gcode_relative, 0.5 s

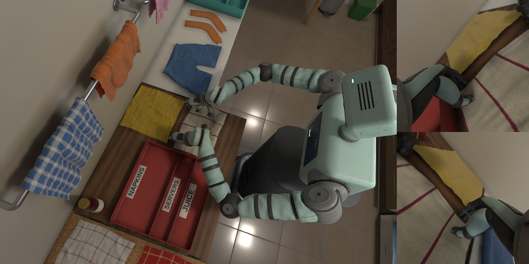R 614 -93 13, 0 0 -100, 100 0 0, 27, tips 13 20 104, 18 59 106, 4 59 106. L 623 97 14, 0 0 -100, -100 -1 0, 26, tips 13 -20 104, 18 -59 105, 4 -59 105. Base. Camera 501 429 1024, 4 -38 -92, -95 -31 8

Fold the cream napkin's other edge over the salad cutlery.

T1 G91 G1 X-0.4 Y0.3 Z-3.2 A0.0 B0.0 C0.0 S27.9
T2 G91 G1 X-0.3 Y0.5 Z-2.7 A0.0 B0.0 C0.0 S28.3
T2 M100 (thumb) 0.0 1.4 0.7
